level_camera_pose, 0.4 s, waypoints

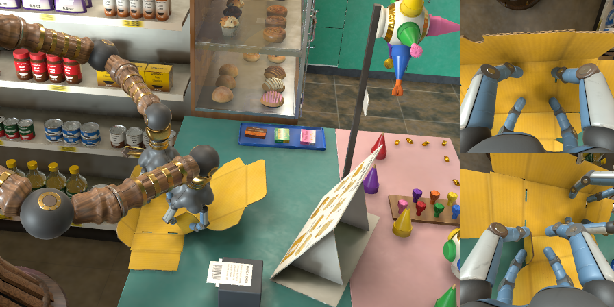R -108 1068 1253, -24 91 33, 66 -10 74, 49, tips 0 -34 179, 35 0 179, 0 34 179, -48 0 179. L -188 1119 1420, 0 100 0, -66 0 75, 85, tips 0 52 179, 53 0 179, 0 -52 179, -52 0 179. Base. Camera 1140, 2 56 83, 100 -3 0
R473767563476591533566490574049t500500500i500500500m500500500r500500500 L453780605500600500434500575085t500500500i500500500m500500500r500500500 B500500500

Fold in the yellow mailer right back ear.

R476769557458589518555510583025t500511496i484500493m500487494r518500494 L453781605500600500434500575086i498498500r501500501
